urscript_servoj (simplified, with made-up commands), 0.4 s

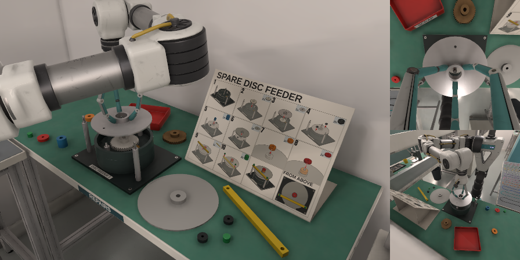R joints 101 35 -94 100 -83 90 5, 481 -61 157, 0 0 -100, -50 -87 0, 43, tips 0 -27 199, 24 14 199, -24 15 199. Torso joints 369. Base. Camera -64 -774 627, 67 54 -51, 62 -78 0
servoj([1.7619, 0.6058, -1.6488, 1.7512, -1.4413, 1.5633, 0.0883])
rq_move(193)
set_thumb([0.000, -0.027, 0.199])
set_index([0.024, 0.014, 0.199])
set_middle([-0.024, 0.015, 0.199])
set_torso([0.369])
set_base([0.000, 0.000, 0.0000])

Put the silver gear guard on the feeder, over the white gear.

servoj([1.7252, 0.6084, -1.6920, 1.7656, -1.4851, 1.5004, 0.0965])
rq_move(214)
set_thumb([0.000, -0.015, 0.196])
set_index([0.008, 0.005, 0.194])
set_middle([-0.009, 0.005, 0.194])
set_torso([0.368])
set_base([0.000, 0.000, 0.0001])
